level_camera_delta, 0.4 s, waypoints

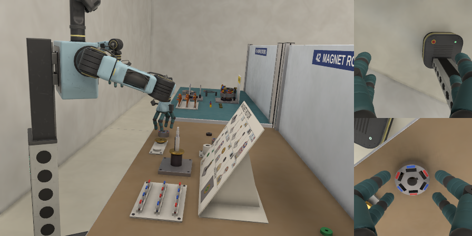R -47 415 1534, 0 100 -1, 60 0 80, 60, tips 19 -38 131, 19 38 131, -19 38 131, -19 -38 131. L -344 239 1787, 0 100 0, 43 0 -90, 112, tips 19 66 131, 19 -66 131, -19 -66 131, -19 66 131. Base. Camera 1314, 1 23 97, 100 -5 0

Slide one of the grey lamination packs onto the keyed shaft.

R500528499500501500501t500500500i500500500m500501500 L500500500 B500500500
